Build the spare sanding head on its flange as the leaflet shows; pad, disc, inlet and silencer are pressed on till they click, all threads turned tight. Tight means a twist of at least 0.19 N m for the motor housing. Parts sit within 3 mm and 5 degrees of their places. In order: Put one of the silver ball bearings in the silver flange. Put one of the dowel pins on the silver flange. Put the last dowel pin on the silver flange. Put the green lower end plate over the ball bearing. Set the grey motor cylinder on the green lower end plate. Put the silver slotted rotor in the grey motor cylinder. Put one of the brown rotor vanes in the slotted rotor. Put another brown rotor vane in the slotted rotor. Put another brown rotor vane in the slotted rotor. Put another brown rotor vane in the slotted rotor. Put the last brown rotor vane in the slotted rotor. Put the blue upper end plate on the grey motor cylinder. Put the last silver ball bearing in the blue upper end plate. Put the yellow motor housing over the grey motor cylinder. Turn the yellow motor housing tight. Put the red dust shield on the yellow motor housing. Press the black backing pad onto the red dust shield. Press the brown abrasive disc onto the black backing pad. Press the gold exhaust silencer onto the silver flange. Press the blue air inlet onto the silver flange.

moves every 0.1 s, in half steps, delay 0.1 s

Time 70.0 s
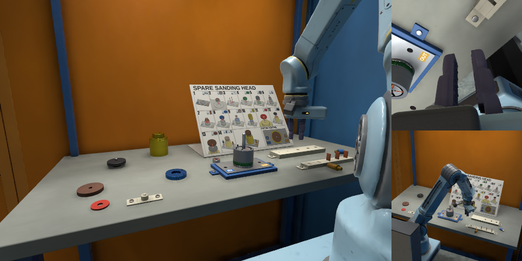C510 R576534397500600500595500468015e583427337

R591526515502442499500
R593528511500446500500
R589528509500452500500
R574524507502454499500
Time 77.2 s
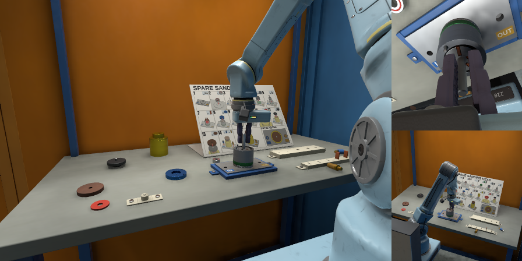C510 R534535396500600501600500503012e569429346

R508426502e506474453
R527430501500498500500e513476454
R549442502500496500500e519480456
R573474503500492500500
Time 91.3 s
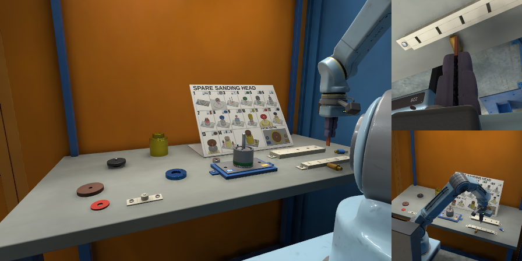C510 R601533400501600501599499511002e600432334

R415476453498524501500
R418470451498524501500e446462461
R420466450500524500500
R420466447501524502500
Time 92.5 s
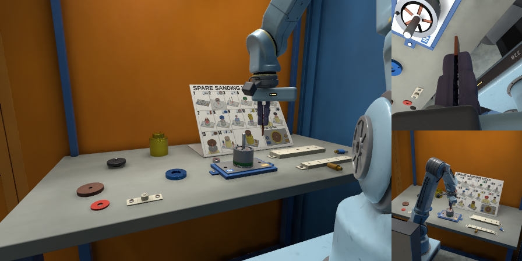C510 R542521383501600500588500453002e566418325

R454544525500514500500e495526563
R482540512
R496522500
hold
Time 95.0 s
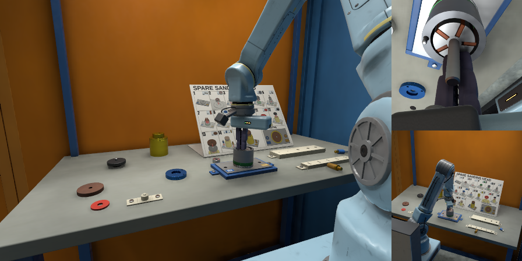C510 R532539389500600500583500444006e564427345

hold
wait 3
R498496501
R498476501
R500452500
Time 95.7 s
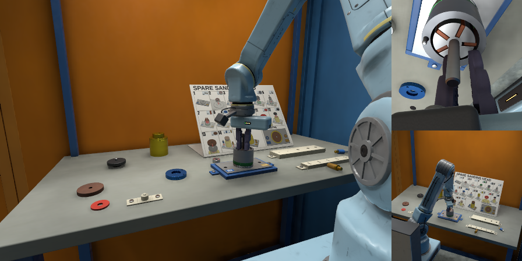C510 R532539389500600501583500444012e564427345

R500434500
R493428500
R477446494500496500500
R459474488500492500540e491494489
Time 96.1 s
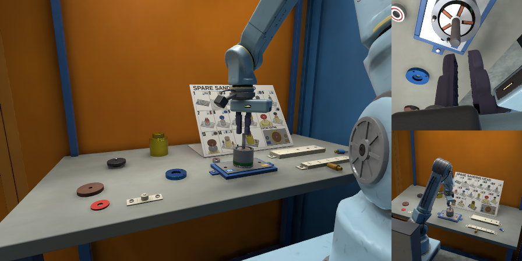C510 R532526389500600501583500444012e564422336

R444516484500488500540
R434548483500486500540
R427562483498486501540
R426564488498486501539
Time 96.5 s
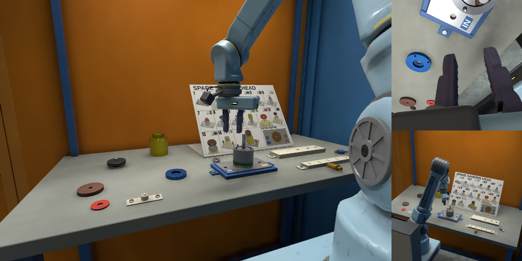C510 R520527386500600501587500451033e560423338

R422560493500484500500
R419552496500484500500
R414540492500486500500e444536543
R407532489500488500500e441534534
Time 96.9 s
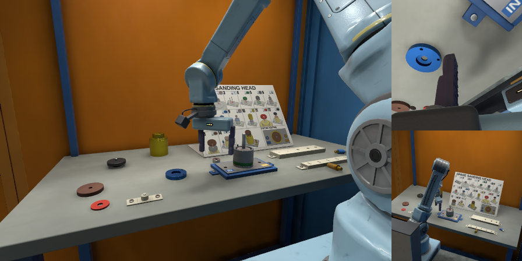C510 R503541384500600500592500461072e549431351

R408524486500488500500e437532524
R414520484500490500500e441528519
R430518488501490502500e450526515
R452516493501492502500e466520510
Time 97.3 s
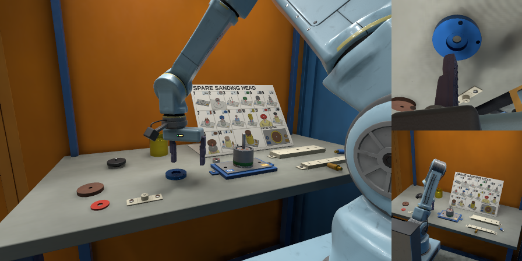C510 R483546381500600500595500470072e536438357

R476508496500496500500
R493502497500498500500
hold
R501500502
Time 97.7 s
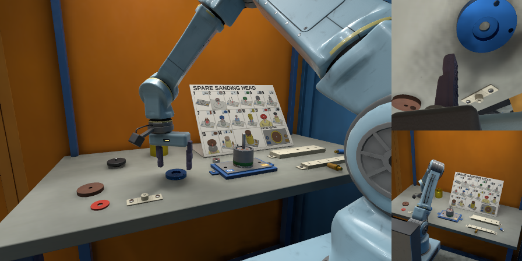C510 R476549380500600500596500474072e531441358

R500502504
R505516511
R510528520
R508532516
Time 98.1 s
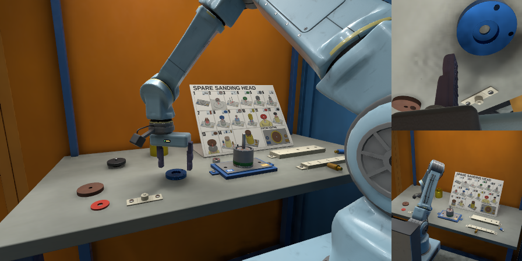C510 R477550381500600500596500474072e531442359

R503526508
R501516502
R503506501
hold
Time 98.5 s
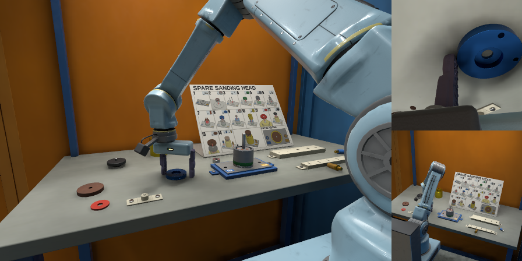C510 R478556383500600500596500474072e530445362

hold
R500500500502500499460
R500500500502500499460
R500500500500500500460
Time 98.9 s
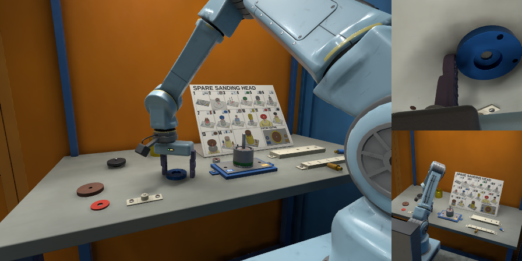C510 R478556383500600500596500474069e530445362

R500500500500500500460
R500500500500500500490
R500500500500500500490
R500500500500500500490
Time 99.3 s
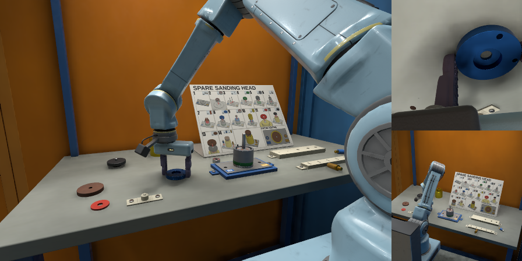C510 R478556383500600501596500474059e529445362

hold
hold
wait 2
R506476501500496500500
R516454502500486500500
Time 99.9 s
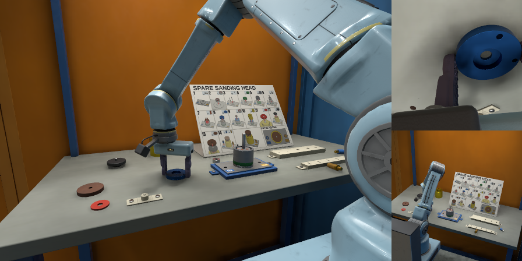C510 R478555383500600500597500474059e529445362

R533446503500462500500
R548450505500440500500e568474492
R563450505500428500500
R570452505500426500500
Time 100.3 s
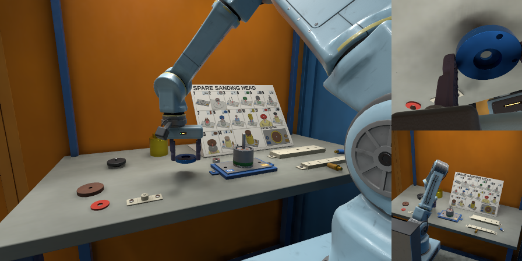C510 R486544384500600501600500508059e540439359

R569460503499426498500
R566468503499428498500
R557472504500428500500e565492486
R553476501499426498500
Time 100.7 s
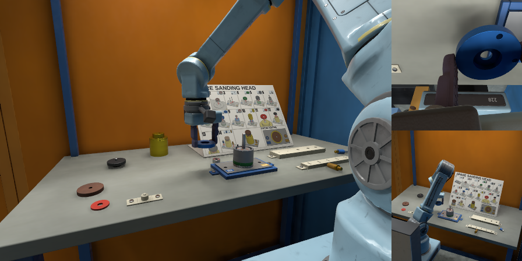C510 R501535385500600501580500560059e556433354

R552480502499426498500
R552480502500426500500
R556478502500426500500
R560474504500426500500e564498480
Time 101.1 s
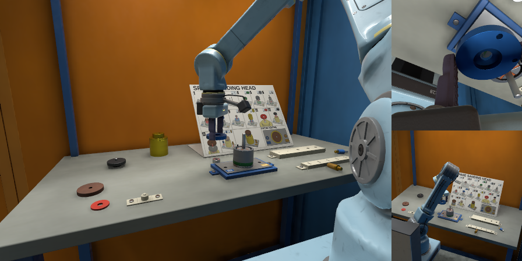C510 R513530385500600500535500594059e569432351

R564472504500426500500e567500478
R571472507500424500500e567500471
R570474505500426500500e564502470
R565480505500428500500e560506475
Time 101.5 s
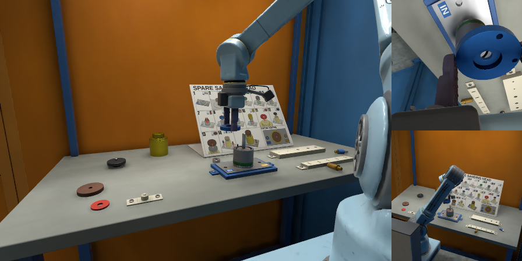C510 R528524386499600500479500598059e583431345

R557490504499426498500e554512484
R543502503499430498500e544518495
R525516503500458500500
R514526500500486500500
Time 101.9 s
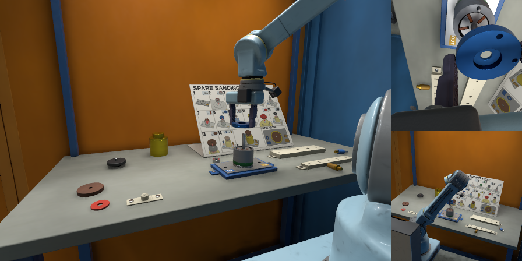C510 R539523387500600500433500574059e595434342

R504518500
R500506500500500500500
hold
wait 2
R500504500
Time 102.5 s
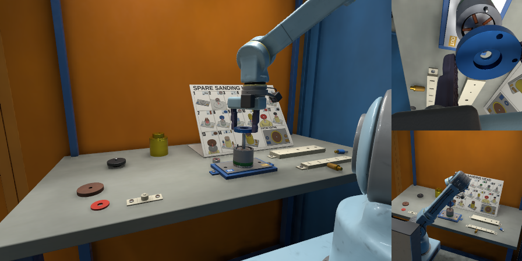C510 R540526387500600500431500572059e597436343

R500508500499500503500
R500510500
R501510502
R500512500
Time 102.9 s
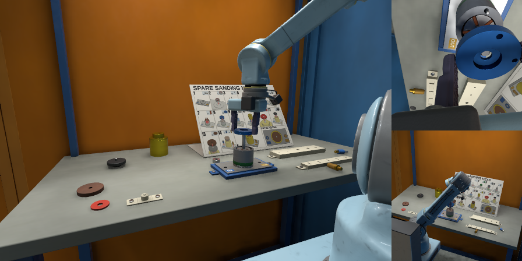C510 R540528387499600500431499572059e597436344

R500512500
R500510500
R500510500
R500510500
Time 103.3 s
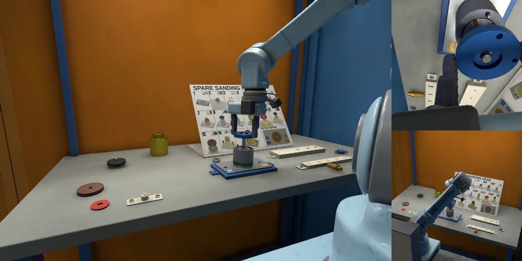C510 R540531387499600500431500572059e597437345

R500510500
R500510500
R500512500
R500512500
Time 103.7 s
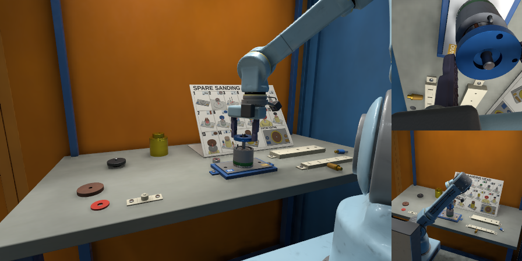C510 R540533387499600499431500572059e597438347

R500510500
R500510500
R500510500
R500510500
